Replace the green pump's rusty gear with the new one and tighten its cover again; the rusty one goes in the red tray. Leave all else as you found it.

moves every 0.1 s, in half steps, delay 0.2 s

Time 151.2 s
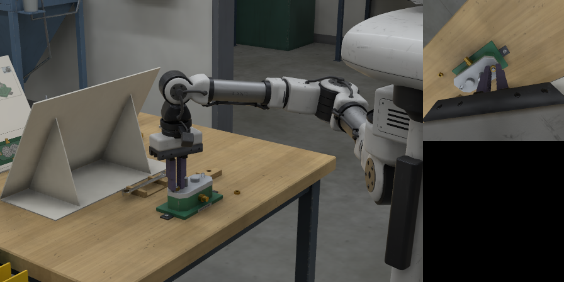C519 R485652621500600501410500456012e574604632

R499500497497610501500
R498500496497610501500
R498500496499612502500
R497500498499612502500
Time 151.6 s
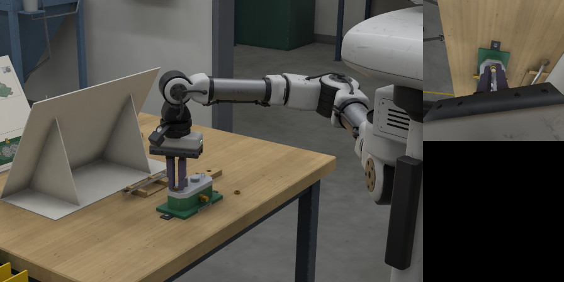C519 R485653621500600500406500534012e574601632

R497500498499610502500e503494499
R497500498499610502500
R497500498499610502500
R497500498499612502500
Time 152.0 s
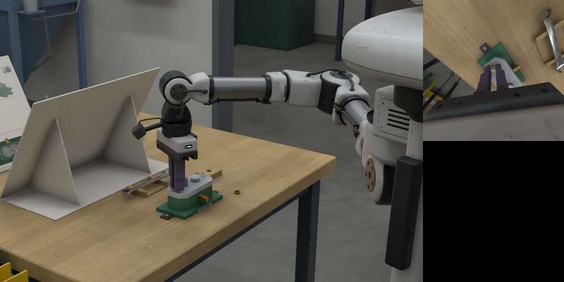C519 R485653621500600500459500591012e575599632

R497500498499612502500
R496500500500610500500
R496500500500610500500
R496502500499612502500
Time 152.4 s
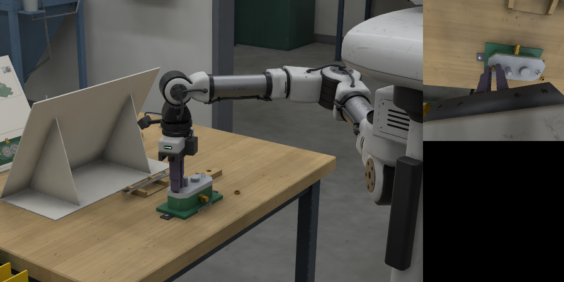C519 R486653621500600500538500593012e575596631

R496502500499612502500e501490498
R496502500499612502500
R497502501499610502500
R497502501500610500500
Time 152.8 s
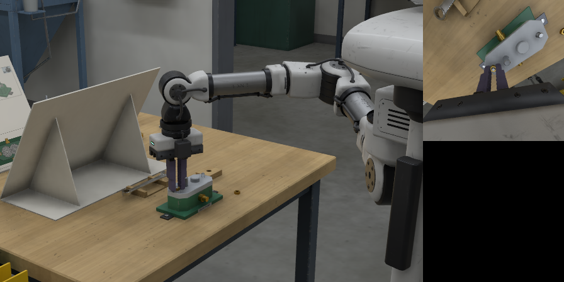C519 R485653621500600500593500537012e575593630

R497502501500612500500
R497502501500612500500
R498502499500604500500
R498502499500566500500
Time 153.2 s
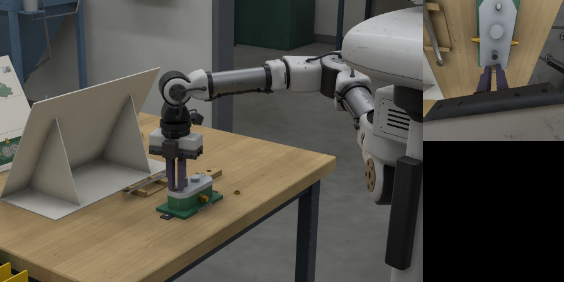C519 R485653621500600500591500458012e575588629

hold
R500502500500504500500
hold
hold
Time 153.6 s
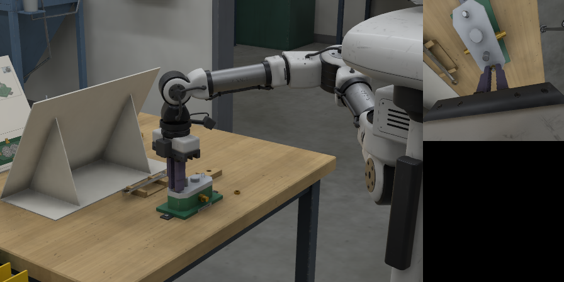C519 R485653621500600500568500426012e574585628

R498502499500498500510
R498502499500498500507
hold
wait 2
R500500500
